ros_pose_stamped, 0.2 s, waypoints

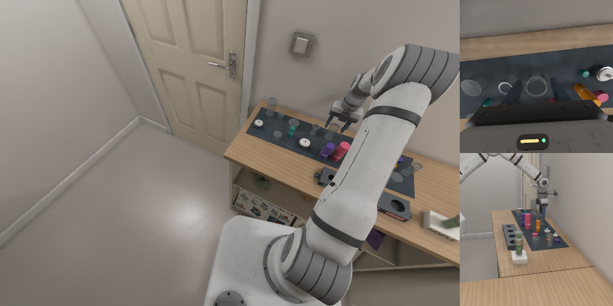R 661 -178 936, 0 1 -100, -28 -96 -1, 60. Base. Camera -6 166 1569, 55 12 -83, 22 -98 0
pose: {position: {x: 0.6612, y: -0.1775, z: 0.9359}, orientation: {x: -0.990, y: 0.140, z: 0.000, w: 0.003}}
gripper: {position: 0.0596}
base: {forward: 0.0000, left: 0.0000, turn_left: 0.000}

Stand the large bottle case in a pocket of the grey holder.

pose: {position: {x: 0.6611, y: -0.1773, z: 0.9362}, orientation: {x: -0.990, y: 0.140, z: -0.001, w: 0.003}}
gripper: {position: 0.0413}
